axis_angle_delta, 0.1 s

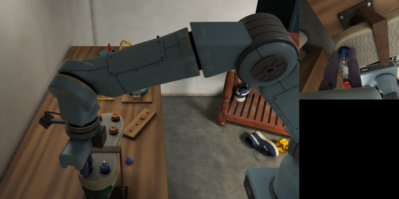R 623 98 205, 1 0 -100, -17 -99 0, 18. Camera 491 570 681, 0 -83 -55, -100 0 1

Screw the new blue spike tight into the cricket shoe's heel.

position: 0.0 0.0 0.0; rotation: 0.02 -0.02 -1.00 0.6; gripper: 3.1
